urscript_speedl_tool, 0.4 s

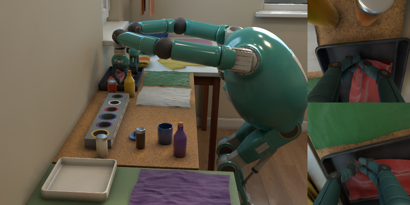R -100 629 2045, 1 100 1, -26 1 -96, 0, tips 0 -4 145, 12 7 146, -12 8 147. L -164 628 1851, 0 100 0, -97 0 23, 0, tips 0 7 146, 12 -4 147, -12 -6 147. Base. Camera 663, 0 37 93, 100 0 0

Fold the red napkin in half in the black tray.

speedl(in_tool([-0.012, 0.000, -0.051, 0.00, 0.00, -0.05]), a=5) # right
rq_move(255) # right
set_thumb([0.000, 0.000, 0.000]) # right
set_index([0.000, 0.000, 0.000]) # right
set_middle([0.000, 0.000, 0.000]) # right
speedl(in_tool([0.002, 0.001, -0.050, 0.00, 0.00, -0.08]), a=5) # left
rq_move(255) # left
set_thumb([0.000, 0.000, 0.000]) # left
set_index([0.000, 0.000, 0.000]) # left
set_middle([0.000, 0.000, 0.000]) # left
set_base([0.000, 0.000, 0.000])
